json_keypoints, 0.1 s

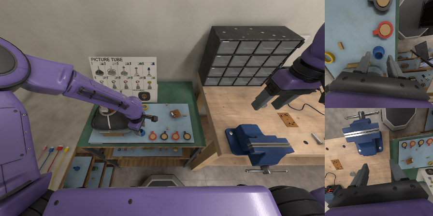R 351 -348 1098, 0 0 -100, -3 100 0, 60. L 405 117 812, 0 0 -100, -95 31 0, 48. Base. Camera 123 -1 1402, 58 -1 -81, -1 -100 0
{"right": {"points": [351.2, -348.7, 1217.7, 352.7, -388.3, 1097.6, 349.9, -308.5, 1097.8]}, "left": {"points": [404.7, 116.4, 931.7, 372.5, 127.2, 811.7, 436.9, 106.0, 811.6]}, "base": [0.0, 0.0, 0.000]}

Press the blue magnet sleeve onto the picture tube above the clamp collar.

{"left": {"points": [404.8, 117.3, 917.8, 372.6, 128.1, 797.8, 437.0, 106.9, 797.8]}, "base": [-0.1, 0.0, 0.000]}
